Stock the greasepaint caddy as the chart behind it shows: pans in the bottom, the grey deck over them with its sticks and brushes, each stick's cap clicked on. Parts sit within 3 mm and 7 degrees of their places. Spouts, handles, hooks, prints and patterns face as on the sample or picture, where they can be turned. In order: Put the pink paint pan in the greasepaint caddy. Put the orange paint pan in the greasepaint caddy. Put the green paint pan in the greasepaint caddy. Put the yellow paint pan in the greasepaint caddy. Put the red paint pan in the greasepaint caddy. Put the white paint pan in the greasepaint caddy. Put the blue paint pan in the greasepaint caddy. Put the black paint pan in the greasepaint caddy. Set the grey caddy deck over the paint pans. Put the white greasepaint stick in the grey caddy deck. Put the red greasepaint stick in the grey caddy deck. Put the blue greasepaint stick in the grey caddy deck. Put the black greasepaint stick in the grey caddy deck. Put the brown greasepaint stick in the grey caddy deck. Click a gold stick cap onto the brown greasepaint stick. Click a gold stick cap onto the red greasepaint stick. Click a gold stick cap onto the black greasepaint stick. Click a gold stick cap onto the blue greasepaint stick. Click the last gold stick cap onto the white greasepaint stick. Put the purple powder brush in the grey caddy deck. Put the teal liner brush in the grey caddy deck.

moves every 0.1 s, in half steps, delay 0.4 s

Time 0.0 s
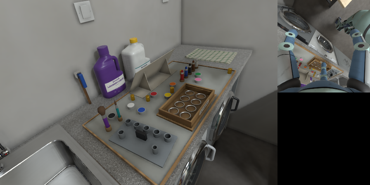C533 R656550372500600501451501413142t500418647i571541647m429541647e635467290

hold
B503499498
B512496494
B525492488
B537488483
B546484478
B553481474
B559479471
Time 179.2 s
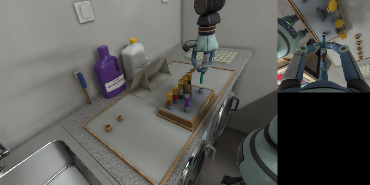C533 R561575392500600500519500598007t500488646i510506646m490505646e590465326

hold
hold
hold
R500506500
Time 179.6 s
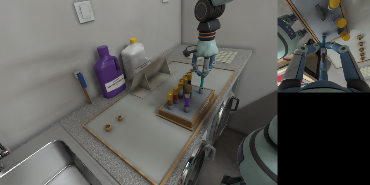C533 R561577392500600500519500598007t500488646i510506646m490505646e590465327

R498512500
R498522499
R500532498
R500534500
R500530500
R500518500
hold
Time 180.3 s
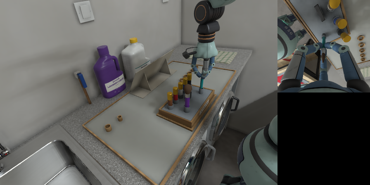C533 R561582392500600500519500598007t500488646i510506646m490505646e588465329

hold
hold
Rt500504498i495497498m505498498
R500502500t500501500i499500500m501500500
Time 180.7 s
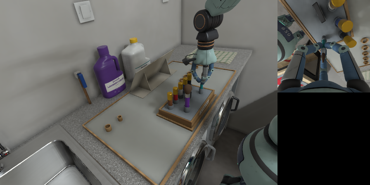C533 R560586392500600500519500598007t500488646i510506646m490505646e587466332

R500500500t500498500i502501500m498501500
R500496500t500496500i503502500m496502500
R500484500t500489500i509505500m490505500
R500468500t500478500i519511500m480511500
R500444500t500472500i527516500m472516500
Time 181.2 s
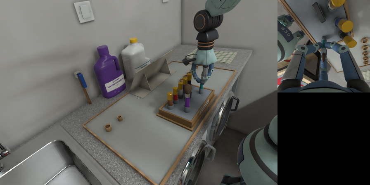C533 R561586392500600500519500598009t500487646i511506647m490506646e587466332

R500424500t500477500m478513500
R500408502
R499400502
R497404505i502501500
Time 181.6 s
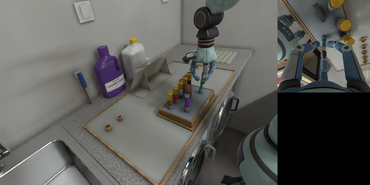C533 R560579392500600500519500598051t500465647i528516647m471516647e589465328

R496414507
R495438512
R495460512
R496484507
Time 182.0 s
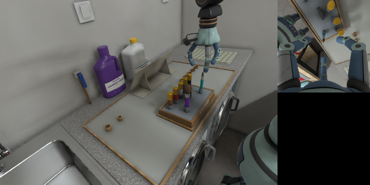C533 R560560392500600500519500598079t500453646i541524647m459524646e594464318

R499496502
hold
hold
hold
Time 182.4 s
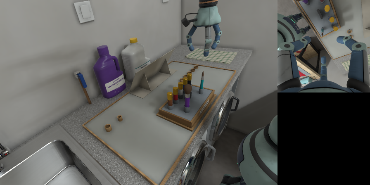C533 R559548394500600500519500598079t500452646i541524647m459524646e594464317

hold
hold
hold
hold
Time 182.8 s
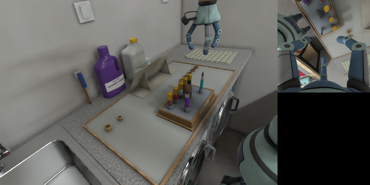C533 R559548394500600500519500598079t500452646i541524647m459524646e594464317

hold
hold
hold
hold
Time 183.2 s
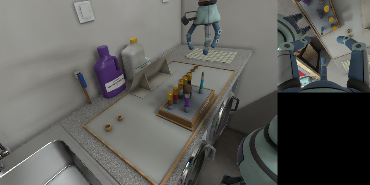C533 R559548394500600500519500598079t500452646i541524647m459524646e594464318

hold
hold
hold
hold
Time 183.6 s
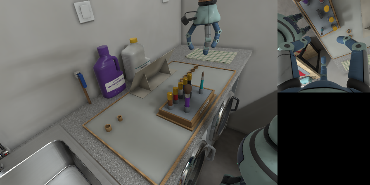C533 R559548394500600500519500598079t500452646i541524647m459524646e594464318

hold
hold
hold
hold
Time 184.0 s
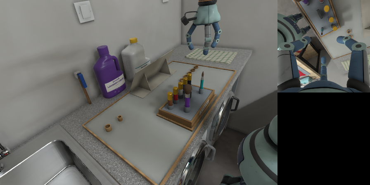C533 R559548394500600500519500598079t500452646i541524647m459524646e594464318

done
